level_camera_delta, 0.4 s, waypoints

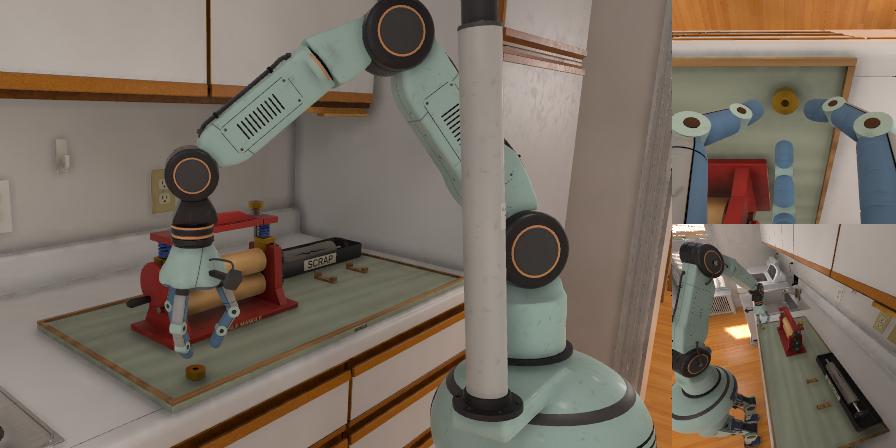R -196 355 806, 1 100 0, -94 1 -33, 41, tips 0 -28 147, 24 14 147, -25 14 147. Base. Camera 426, 1 21 98, 100 -4 0

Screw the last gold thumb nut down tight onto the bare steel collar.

R500533498500500500494t500505500i496498500m504497500
